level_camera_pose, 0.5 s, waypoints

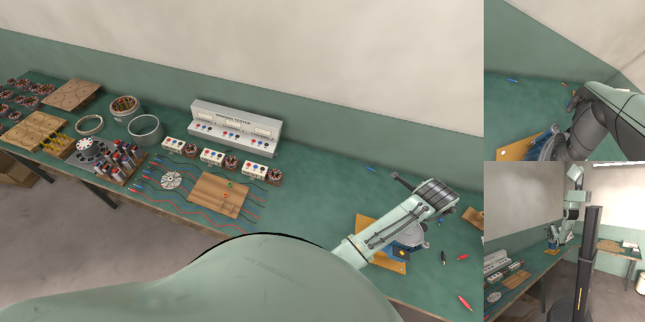R 593 709 310, 4 100 2, 92 -5 39, 31, tips 21 21 132, 22 90 132, 8 52 90, -13 48 80. Base. Head 19 54. Camera 923, 0 81 58, 100 0 0
R648677327504600502592495539031t500500500i500500500m500500500r500500500 B500500500 E500500

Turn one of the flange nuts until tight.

R648679327504600502591495541012t501512496i502486499m499500500 E499500
